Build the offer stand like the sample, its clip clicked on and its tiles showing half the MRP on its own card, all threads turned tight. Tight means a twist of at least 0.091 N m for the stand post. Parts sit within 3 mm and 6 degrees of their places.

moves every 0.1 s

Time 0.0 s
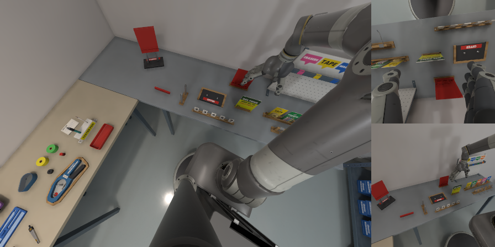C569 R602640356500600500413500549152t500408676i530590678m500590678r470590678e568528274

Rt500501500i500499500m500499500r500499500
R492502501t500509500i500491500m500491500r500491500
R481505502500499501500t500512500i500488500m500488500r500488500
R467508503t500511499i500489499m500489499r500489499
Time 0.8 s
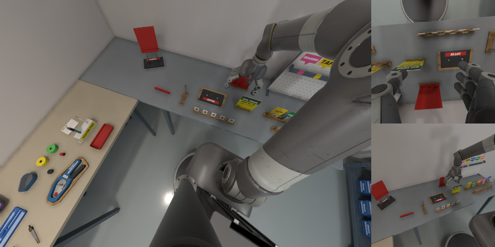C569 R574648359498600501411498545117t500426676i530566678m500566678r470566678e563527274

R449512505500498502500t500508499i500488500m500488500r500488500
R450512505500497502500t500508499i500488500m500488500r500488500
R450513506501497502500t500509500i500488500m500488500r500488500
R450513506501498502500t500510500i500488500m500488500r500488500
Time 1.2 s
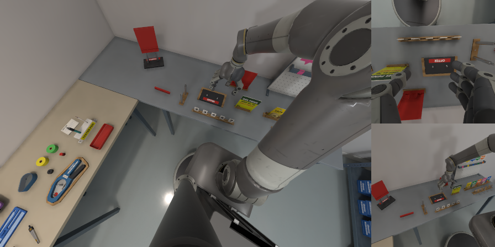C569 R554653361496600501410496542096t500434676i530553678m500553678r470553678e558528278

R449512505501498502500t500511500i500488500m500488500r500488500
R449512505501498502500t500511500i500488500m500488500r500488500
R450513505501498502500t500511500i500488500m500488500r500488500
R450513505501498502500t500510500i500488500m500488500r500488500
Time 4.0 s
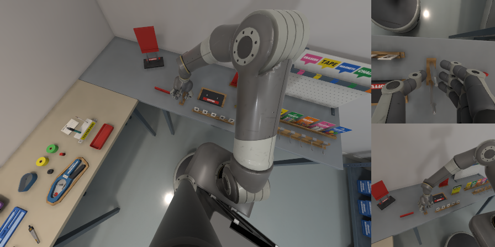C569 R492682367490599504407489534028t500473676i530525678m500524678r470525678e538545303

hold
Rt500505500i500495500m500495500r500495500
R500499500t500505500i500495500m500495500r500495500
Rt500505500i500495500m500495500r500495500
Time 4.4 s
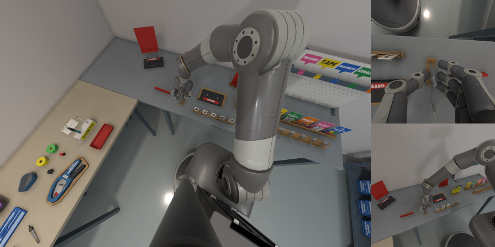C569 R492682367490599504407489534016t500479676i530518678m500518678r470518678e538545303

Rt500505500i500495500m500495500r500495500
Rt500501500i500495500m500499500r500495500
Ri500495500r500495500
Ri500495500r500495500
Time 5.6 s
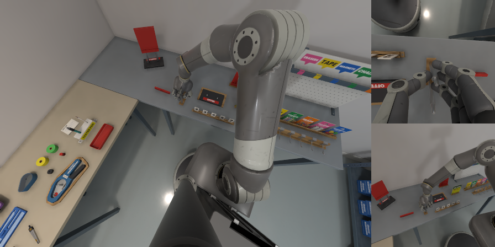C569 R492682367489599504407489534011t500484675i530506676m500518679r470505676e538545303

R500498500t500508497m500489496
R500491500
R502483500500499500500
R508479500500495500500
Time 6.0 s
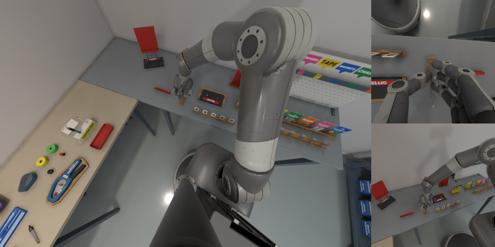C569 R493678367489599504406489533011t500484675i530505676m500518679r470505676e539543302

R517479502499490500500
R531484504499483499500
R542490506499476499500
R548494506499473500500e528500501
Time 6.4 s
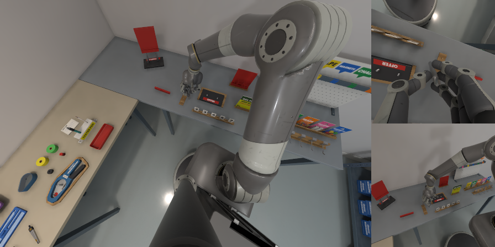C569 R508671369490599500401490503011t500484675i530505676m500518679r470505676e548541299

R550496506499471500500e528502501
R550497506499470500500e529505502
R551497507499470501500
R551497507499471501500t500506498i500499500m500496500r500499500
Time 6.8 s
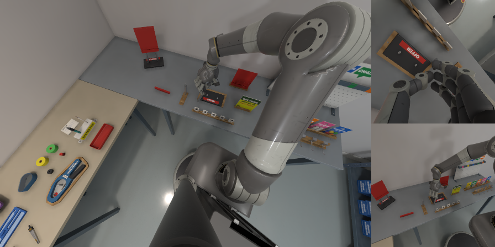C569 R527669372490599495407489464000t500490673i530505676m500510676r470505676e562542300

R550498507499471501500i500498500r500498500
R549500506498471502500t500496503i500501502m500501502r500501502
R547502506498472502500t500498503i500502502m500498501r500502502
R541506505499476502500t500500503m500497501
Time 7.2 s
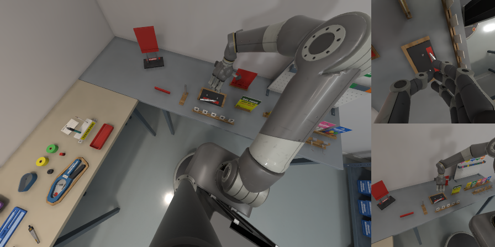C569 R551669375491599488435485425000t500488675i530506678m500511678r470506678e574547302

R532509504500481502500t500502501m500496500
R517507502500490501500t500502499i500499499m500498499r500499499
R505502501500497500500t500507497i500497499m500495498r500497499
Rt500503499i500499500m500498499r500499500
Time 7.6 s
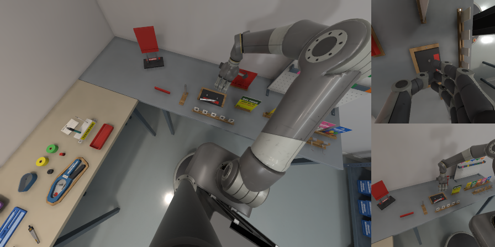C569 R558672376491599486446483417000t500490675i530505677m500510678r470505677e579551303

Rt500502499
hold
Rt500501499i500501500r500501500
Rt500492503i500515505m500507502r500515505
Rt500470510i500547509m500528506r500547509
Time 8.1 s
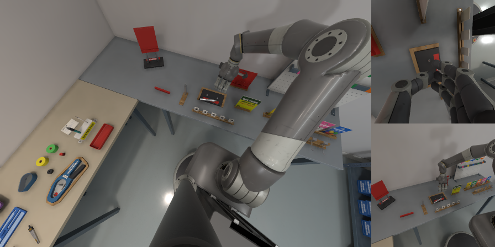C569 R558671376491599486446484417000t500489676i530508679m500511679r470508679e579550303

Rt500441508i500589496m500548507r500589496
Rt500435500i500589483m500570497r500589483
Rt500452495i500572471m500553494r500572471
Rt500469492m500533492
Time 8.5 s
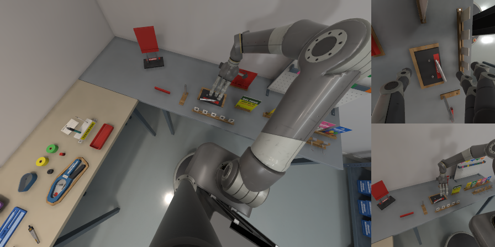C569 R558671376491599486446484418114t500433684i530597675m500570684r470597675e579550303

Rt500482494i500518487m500512496r500518487
Rt500488495
R500500500500502500500t500496497m500498499
R498504498499518497500t500508499i500501499m500489500r500501499
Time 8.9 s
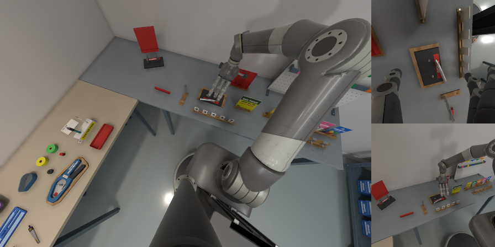C569 R558671376491599486446484418152t500410677i530624658m500590678r470624658e579550303

R495508497499536494500t500510499m500489500
R493510496499544493500t500510499m500489499
R493510496499546493500t500508499m500489499
R494510496499546494500t500507500m500489500
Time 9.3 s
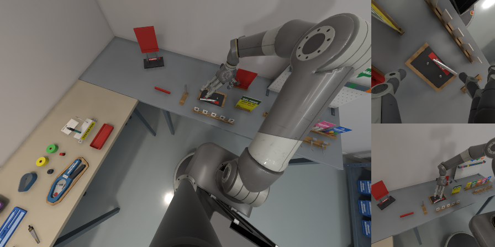C569 R556675374493599489410489459131t500421676i530624657m500575678r470624657e572548303

R494510496499546494500t500506500m500488500
R493511495500546494500t500507500m500487500
R493511495500547495500t500507499m500488500
R493511496500548495500t500508499m500488500
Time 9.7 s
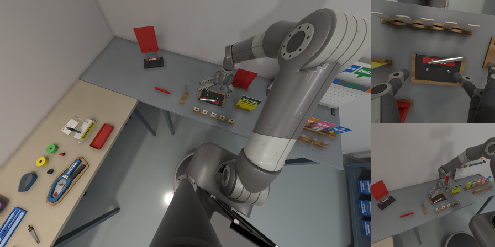C569 R552681373495600493407498538105t500430676i530624657m500558678r470624657e564546304

R494512496501549495500t500508499m500488499
R493513495502549496500t500509500m500488494
R493513495502548497500t500510500m500488489
R493515495501548497500t500510500m500487484
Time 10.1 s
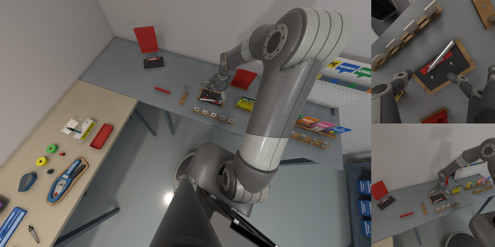C569 R550686371498600497459502591079t500440676i530624657m500542672r470624657e554545305

R493518496502548497500t500510500m500488488e472504505
R494519497502536498500t500510499m500489494e477506506
R497517498501517499500t500512491m500491498
R500512499500505500500t500512487
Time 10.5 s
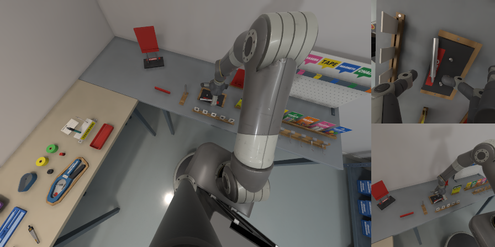C569 R547694369500600500511500599052t500452674i530624657m500528660r470624657e545548308

R501505500500501500500t500512484
Rt500511489
Rt500508494
Rt500507499
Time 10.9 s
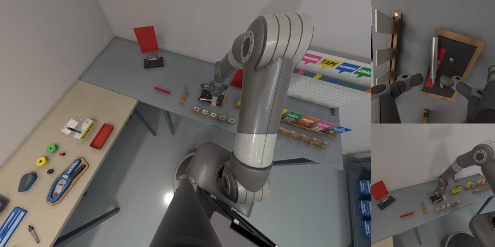C569 R547696369500600500512500599036t500466658i530624657m500525660r470624657e545549308

Rt500505501
Rt500497502m500496498
Rt500503500m500499500
Rm500501501
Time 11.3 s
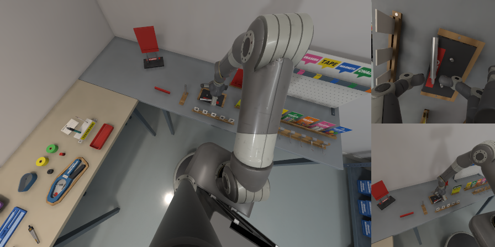C569 R547696369500600500512500599030t500469658i530624657m500523659r470624657e545549308

Rm500502501
hold
R500504500t500501500
R500511500
